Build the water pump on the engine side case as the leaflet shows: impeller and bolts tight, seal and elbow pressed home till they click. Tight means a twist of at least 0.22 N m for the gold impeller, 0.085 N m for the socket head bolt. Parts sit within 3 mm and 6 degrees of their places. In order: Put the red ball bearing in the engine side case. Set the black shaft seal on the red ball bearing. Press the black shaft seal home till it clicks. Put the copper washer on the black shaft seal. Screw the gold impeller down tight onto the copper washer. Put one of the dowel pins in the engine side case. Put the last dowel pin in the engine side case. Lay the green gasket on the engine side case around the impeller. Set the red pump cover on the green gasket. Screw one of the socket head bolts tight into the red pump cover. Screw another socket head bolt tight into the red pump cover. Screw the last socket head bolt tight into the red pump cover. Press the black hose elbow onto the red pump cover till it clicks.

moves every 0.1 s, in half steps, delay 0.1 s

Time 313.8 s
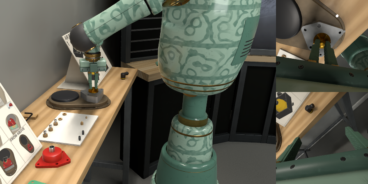C522 R534621649423562515547539579110e635546647 L453624567500600501598500520013e456553496

hold
hold
L500500500500502500510
L501500498500502500509
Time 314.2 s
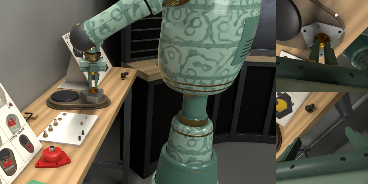C522 R534621649423562515547539579110e635546647 L453624568500600501598500517014e456553496

hold
hold
hold
hold
L500478484502498501495
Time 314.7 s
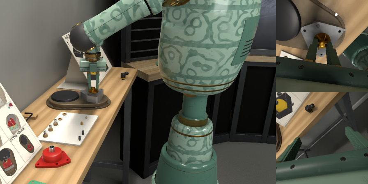C522 R534621649423562515547539579110e635546647 L453624567500600501599500517022e456553496

L500460461503492502500
L499466430508478502500
L500486405514462504500
L501500392516454505500
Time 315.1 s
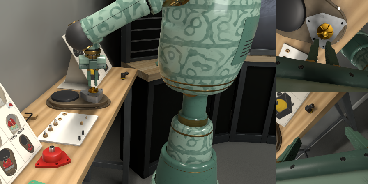C522 R534621649423562515547539579110e635546647 L453618557498600505596500527017e455549480

L500504389518452506500
L500506389517452507500
L502506390516452509500
L502506390512452512500
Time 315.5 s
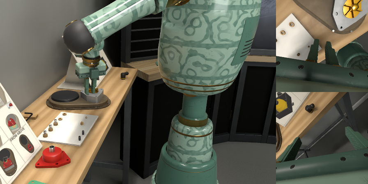C522 R534621649423562515547539579110e635546646 L454619535489598516581499558017e463543454

L503506388512452512500
L502506390513452514500
L501506387511450516500
L501508387509452517500
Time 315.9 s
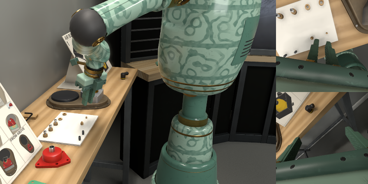C522 R534621649423562515547539579110e635546647 L454620511474595518556499583017e472530437

L501508387507452516500
L503514393506452517500
L502522402504456516500
L501530431502468513500
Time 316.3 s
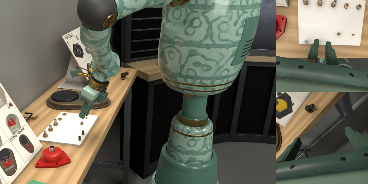C522 R534621649423562515547539579110e635546647 L455623488458590511524499597017e477521431

L501534463500482507500
L501524487
hold
hold
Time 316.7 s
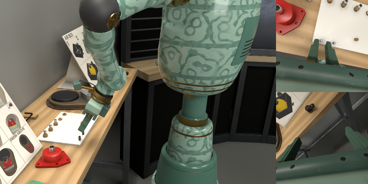C522 R534621649423562515547539579110e635546647 L455628481453588507513499599017e477524431

hold
L488518505
L480536507
L481538505
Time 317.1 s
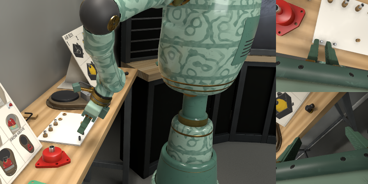C522 R534621649423562515547539579110e635546647 L453632482453588507513499599017e477528432

L489528503
L497516501
hold
hold
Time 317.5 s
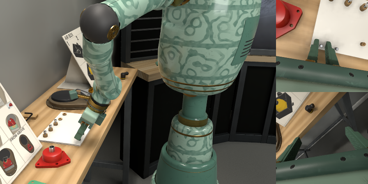C522 R534621649423562515547539579110e635546647 L452636482453588507513499599017e477531433

hold
L500498500500500500483
hold
L500500500
